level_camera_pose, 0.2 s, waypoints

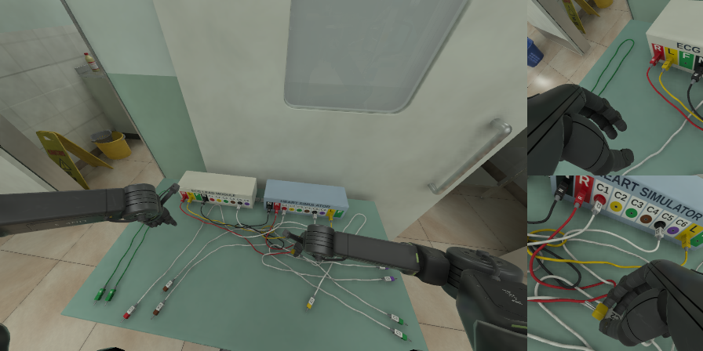R 114 619 239, -32 92 -23, 42 35 83, 8, tips 12 30 104, 20 50 105, 5 50 105, -8 36 47, -18 35 43. L -307 522 301, 30 95 1, 83 -26 -49, 19, tips 12 -23 104, 20 -55 105, 5 -55 105, -8 -34 55, -18 -32 50. Base. Camera 694, 0 71 70, 100 0 0
R529655310468592477542535583008t500500500i500500500m500500500r500500500l500500500 L423630325530595501583474451019t500500500i500500500m500500500r500500500l500500500 B500500500

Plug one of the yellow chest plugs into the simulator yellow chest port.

R529655314465592483561536570000t502517493i498491497m500491496 Lm500500501r500500499
